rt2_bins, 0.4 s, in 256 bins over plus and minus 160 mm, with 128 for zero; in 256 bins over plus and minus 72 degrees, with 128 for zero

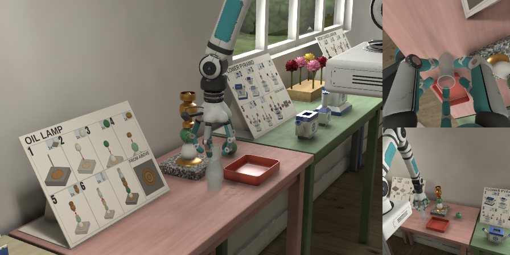R 532 89 130, -1 0 -100, 17 -99 0, 61, tips 0 -38 146, 36 -12 146, 23 31 146, -23 31 146, -36 -12 146. Camera -245 1483 687, 50 -81 -29, -85 -52 -1

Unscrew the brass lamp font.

0 137 122 190 128 128 110 120 128 122 128 133 127 128 131 132 128 125 132 128 123 127 128
